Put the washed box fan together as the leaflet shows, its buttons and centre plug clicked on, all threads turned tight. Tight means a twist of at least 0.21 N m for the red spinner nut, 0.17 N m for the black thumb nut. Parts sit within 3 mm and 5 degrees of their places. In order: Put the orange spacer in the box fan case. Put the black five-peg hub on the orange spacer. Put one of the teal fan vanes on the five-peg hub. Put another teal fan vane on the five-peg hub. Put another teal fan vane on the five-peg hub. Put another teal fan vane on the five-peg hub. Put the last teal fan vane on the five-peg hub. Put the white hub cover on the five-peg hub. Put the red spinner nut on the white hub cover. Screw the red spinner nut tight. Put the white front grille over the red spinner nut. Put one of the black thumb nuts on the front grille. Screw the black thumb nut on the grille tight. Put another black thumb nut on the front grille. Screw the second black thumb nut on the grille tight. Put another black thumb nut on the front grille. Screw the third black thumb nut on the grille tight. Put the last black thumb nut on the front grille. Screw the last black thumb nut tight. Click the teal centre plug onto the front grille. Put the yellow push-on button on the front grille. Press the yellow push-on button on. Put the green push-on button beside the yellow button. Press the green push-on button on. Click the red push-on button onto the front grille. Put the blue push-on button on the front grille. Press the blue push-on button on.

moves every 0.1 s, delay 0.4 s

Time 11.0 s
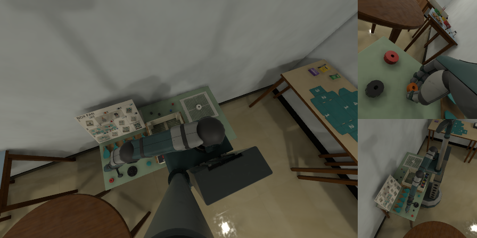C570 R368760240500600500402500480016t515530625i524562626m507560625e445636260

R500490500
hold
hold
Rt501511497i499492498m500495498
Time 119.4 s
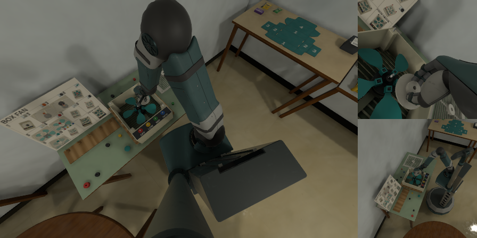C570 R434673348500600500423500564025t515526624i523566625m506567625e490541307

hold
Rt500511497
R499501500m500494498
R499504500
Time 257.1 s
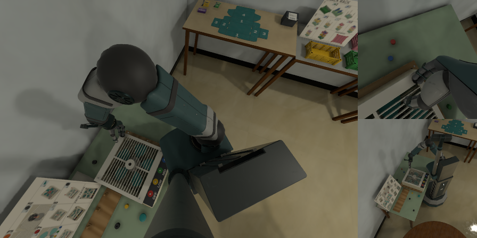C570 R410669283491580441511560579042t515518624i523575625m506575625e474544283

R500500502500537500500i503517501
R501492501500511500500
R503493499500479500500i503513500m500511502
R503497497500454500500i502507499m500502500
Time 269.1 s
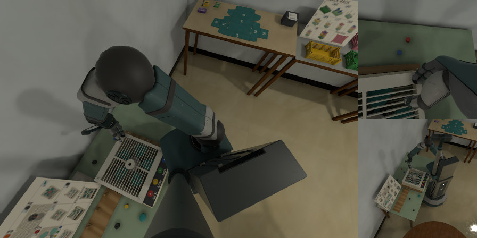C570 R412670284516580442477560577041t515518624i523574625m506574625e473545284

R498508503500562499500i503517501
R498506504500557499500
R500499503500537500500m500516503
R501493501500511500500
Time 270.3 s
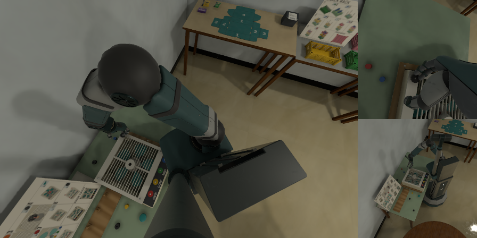C570 R408667285457580458558560555057t515518624i526590625m506589627e476543282

R505500502500440500500
R504500502500439500500
R503500503500439501500
R504500504500439500500
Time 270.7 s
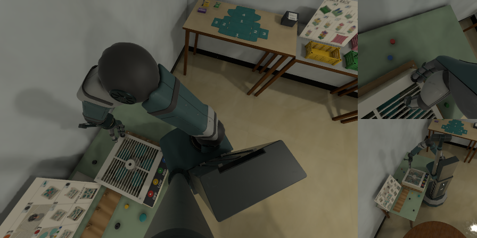C570 R412667283505580440494560580044t515518624i524577625m506577626e475544283

R502500505500439500500
R501500505500439500500
R500500505500440500500
R499500505500440500500
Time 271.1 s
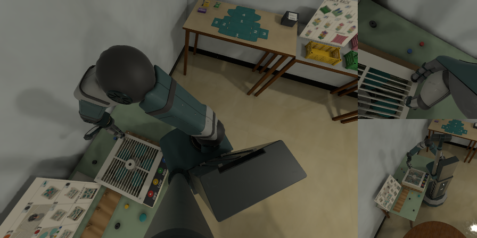C570 R415667285550580466434560545044t515518624i524576625m506576625e473545284

R498500505500440500500
R497500504500444500500
R498500503500464500500
R499500501500486500500
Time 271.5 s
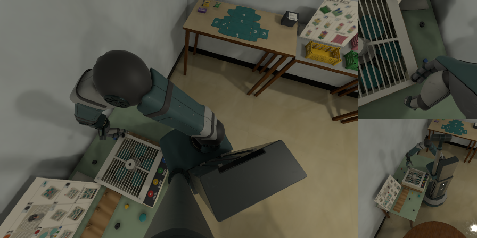C570 R416667289558580517423560478044t515518624i524576625m506576625e471547283

hold
hold
R498500500500476500500
R497500501500451500500
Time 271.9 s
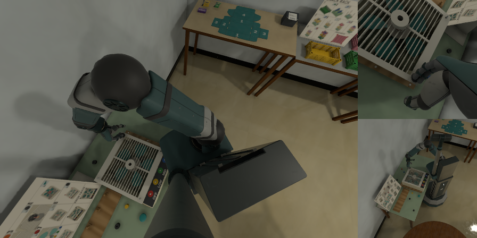C570 R414667292531580552459560432044t515518624i524576625m506576625e471547281

R496500501500440500500
R495500500500440500500
R495500499500440500500
R496500498500440500500
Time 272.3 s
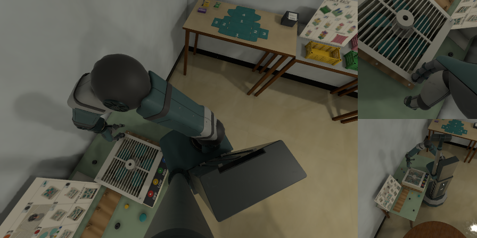C570 R413667292523580556469560426044t515518624i524576625m506576625e471547281

R496500497500439500500
R497502496500443500500
R498509497500464500500
R500515499500491500500
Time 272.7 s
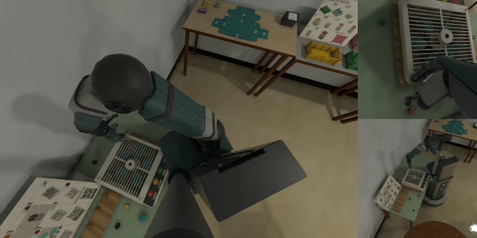C570 R409667292472580553537560429044t515518624i524576625m506576625e473545279

R501512502500522500500
R501507504500547500500
R501506504500559500500i501505501m501505502
R502505504500562500500i501507501m501506502
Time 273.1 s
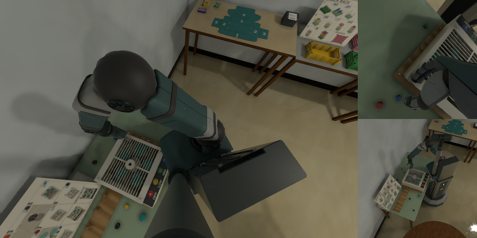C570 R407668290443580520575560473044t515518624i524576625m506576625e474544280

R503505504500562501500i501508501m501507502
R504505504500562501500i501509501m500508502
R505506503500562500500i501509501m500508503
R505506501500562500500i501510501m500509503
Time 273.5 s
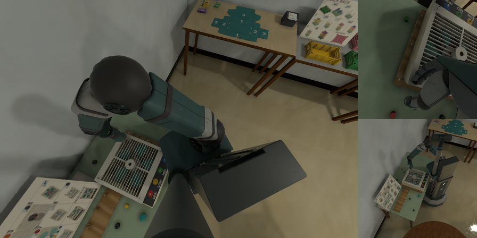C570 R409670291462580546552560439039t515518624i523571625m506572624e471546279

R505506500500562500500
R505506500500562500500i501511501m500510503
R504506498500562499500
R503506498500562499500i501512502m500511503
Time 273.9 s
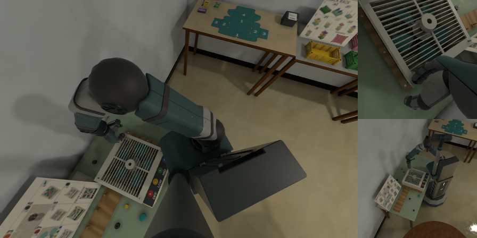C570 R412670292511580559485560422040t515518624i523573625m506573624e469548281

R502507497500563499500
R502507496500563499500i501513501m500511503
R501507496500562499500m500512503
R500507496499562499500i502514501
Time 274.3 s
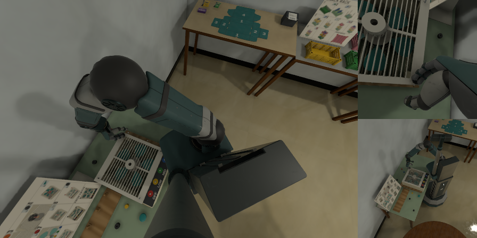C570 R415670290552580529430560462040t515518624i524573625m506574625e469549283

R499507497499562498500i502515501m500513503
R498507497499562498500
R497508497499562498500i502515500
R497508498499562499500i502516500m500513502
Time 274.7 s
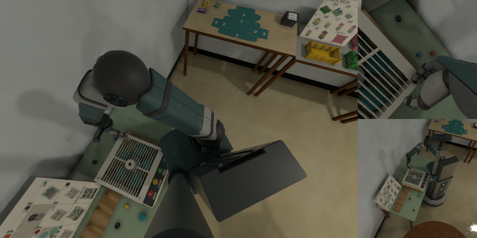C570 R415670286555581477425559530041t515518624i523573625m506574625e470547284

R497508498499562498500m500513502
R497509498499563498500
R497509499499562498500
R497510500500562499500m500510503
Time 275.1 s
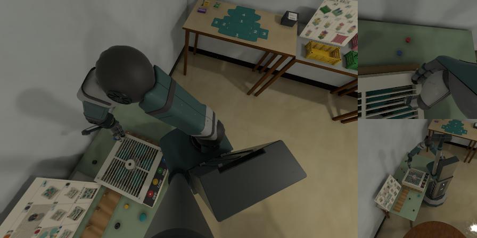C570 R412670284517580443476560576042t515518624i523574626m506575625e473545284

R498510501500562499500
R498508502500559500500m499509503
R498501500500538500500
R498493499500515500500
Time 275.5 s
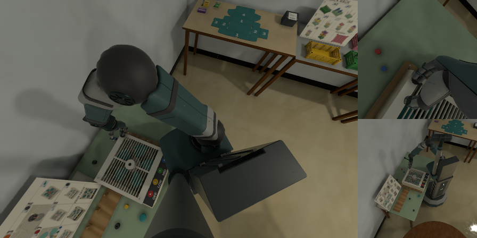C570 R408669285466580450544560566044t515518624i524577625m507578625e474544282

R499494499m499506502
R501497500i501504500m499500501
R501499500500501501500i499493500m500492498
Ri499489500m500491497
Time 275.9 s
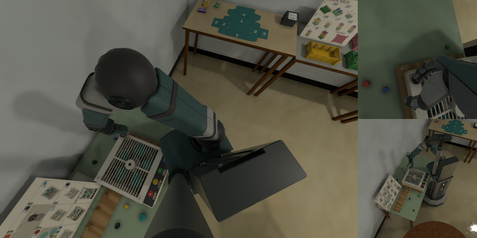C570 R407669287442580486578560519047t515518624i524579626m507580626e474544281

Ri498489500
R500499501500498501500t500502500i499495500m500495499
R502497501500491502500i500495500
R503496502501481504500t500504499i500497499
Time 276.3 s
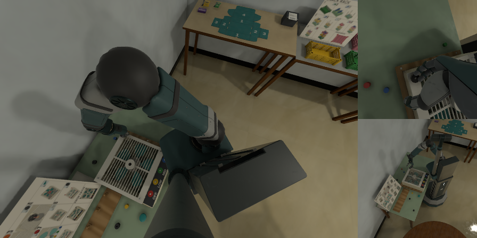C570 R407667287441580488578560516052t515518624i525587626m506583628e476543280

R504496503502469507500t500501500i500497500
R505496504504459509500t500505499i499496499m500497499
R505496504507452510500t500499500i500499500m500499500
R505499503510448510500
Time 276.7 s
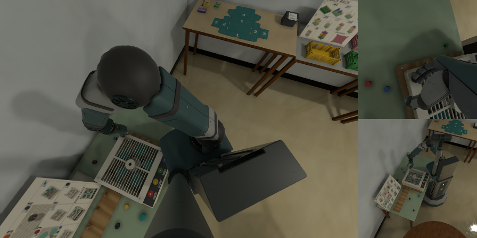C570 R407666287441579485577561520042t515519624i524577626m506575625e477542280

R503505502513447510500
R502508501515448509500
R500506501517448509500
R498503500519449508500
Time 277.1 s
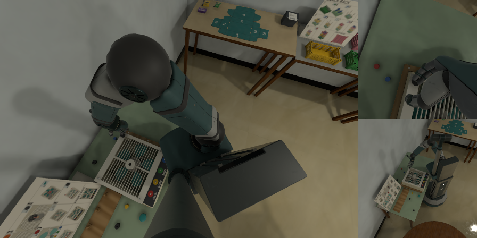C570 R409665287448574458546566559035t516522624i523572625m506573625e482539282

R498502498521450508500
R498503497523450507500
R499503496525450507500
R500503496526451507500
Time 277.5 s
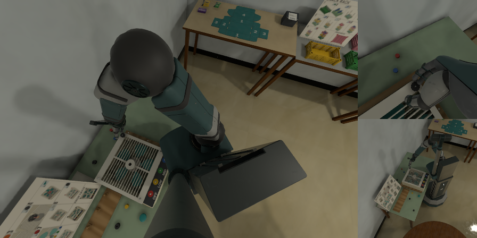C570 R411667287477580444479552583038t515520624i524573625m506573625e482539284

R501504495527453506500
R502505494528455506500
R502506494528457506500
R502506495526463506500
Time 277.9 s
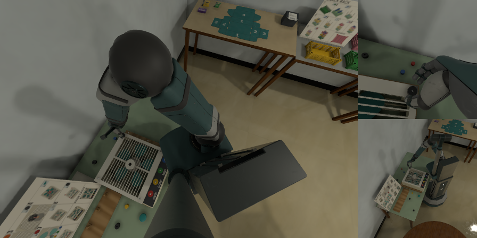C570 R411669287503594467421522557038t515520624i524573625m506573625e482539284

R503506496520473504500
R503505497513483503500
R501503498506492501500
hold
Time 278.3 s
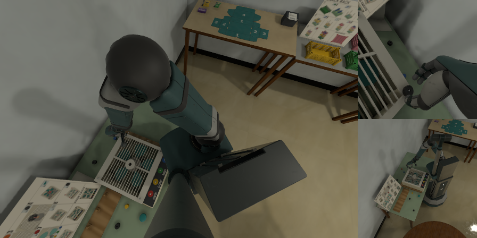C570 R411671287502600510400502499038t515520624i524573625m506573625e481540282

R500500500500500500500
hold
hold
R500504499
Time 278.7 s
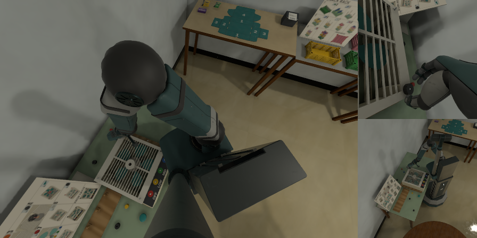C570 R412672287491595529404500471038t515520624i524573625m506573625e479541280

R500509499
R500510500
R500508500
hold
hold
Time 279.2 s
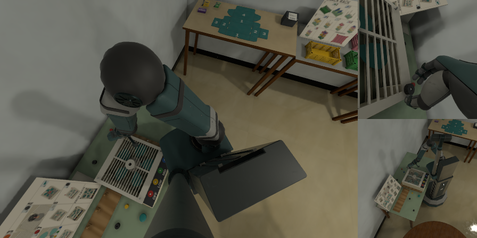C570 R412674287491595529404500471038t515520624i524573625m506573625e478541280

Rt500504500i500497500m500495500
hold
Ri500497500
Rt500503500i501496500m500495500
